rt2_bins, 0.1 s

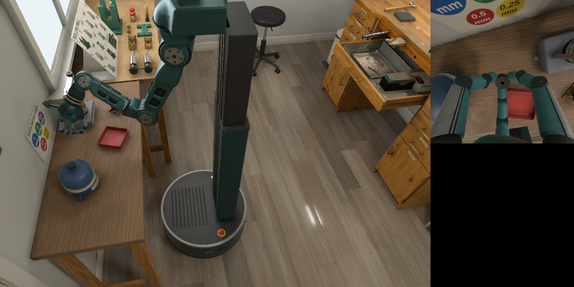R 538 -27 119, 25 -1 -97, -65 -74 -16, 21, tips 0 -19 151, 17 10 152, -16 9 152. Base. Camera 83 871 1048, -10 -63 -77, -99 13 2

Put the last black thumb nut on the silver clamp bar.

0 128 128 129 128 128 128 245 128 128 128 128 128 128 128 128 128 128 128 128
